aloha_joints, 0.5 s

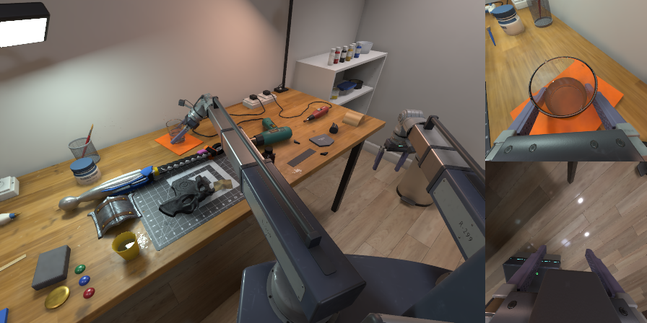R joints 9 81 125 0 -90 -9, 649 -260 687, 0 0 -100, 0 -100 0, 80. L joints 27 182 194 -50 -82 -97, 687 700 771, -23 73 -64, 96 29 0, 80. Torso joints 435. Camera -158 262 1313, 78 11 -62, 12 -99 -2
[0.475, 0.182, 0.194, -0.865, -1.435, -1.690, 1.00, 0.150, 0.081, 0.125, 0.000, -1.572, -0.150, 1.00, 0.435]

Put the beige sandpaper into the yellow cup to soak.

[0.408, 0.178, 0.190, -0.869, -1.487, -1.646, 1.00, 0.150, 0.081, 0.125, 0.000, -1.572, -0.150, 1.00, 0.435]
